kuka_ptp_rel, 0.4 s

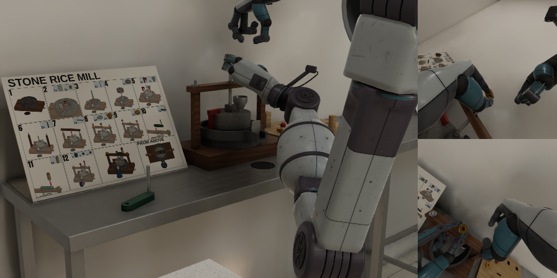R joints 147 40 -112 115 70 -64 75, 732 -66 323, 5 0 -100, 99 10 5, 21, tips 24 29 134, 25 87 135, 9 54 93. L joints 38 4 -36 117 96 55 -38, 716 8 275, 95 -28 17, -19 -90 -39, 3, tips 22 -41 153, 24 -72 155, 9 -56 79. Torso joints 433. Base. Camera -373 957 419, 76 -60 -25, -62 -78 0

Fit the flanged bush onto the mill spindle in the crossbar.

R: GRIP(21.6)
L: PTP_REL {A1 4.56, A2 -0.54, A3 -4.07, A4 -1.40, A5 7.31, A6 12.95, A7 8.05}
L: GRIP(0.0)
